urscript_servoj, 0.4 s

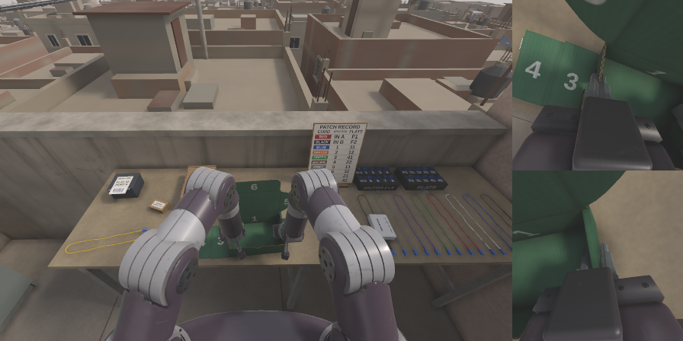R joints -11 48 34 95 8 -30 -1, 504 -116 24, 54 4 -84, 7 -100 0, 14. L joints -21 45 31 98 42 -26 -6, 484 97 43, 50 12 -86, 26 -97 1, 2. Torso joints 780. Base. Camera 20 0 840, 72 -1 -69, -1 -100 0
servoj([-0.1943, 0.8362, 0.5852, 1.6629, 0.1342, -0.5183, -0.0160]) # right
rq_move(218) # right
servoj([-0.3636, 0.7841, 0.5418, 1.7137, 0.7244, -0.4589, -0.1133]) # left
rq_move(248) # left
set_torso([0.780])
set_base([0.000, 0.000, 0.0000])

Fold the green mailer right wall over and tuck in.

servoj([-0.1906, 0.8744, 0.6005, 1.6349, 0.1258, -0.5702, -0.0108]) # right
rq_move(230) # right
servoj([-0.3596, 0.7753, 0.5447, 1.7144, 0.7106, -0.4515, -0.1014]) # left
rq_move(178) # left
set_torso([0.778])
set_base([0.000, 0.000, 0.0005])
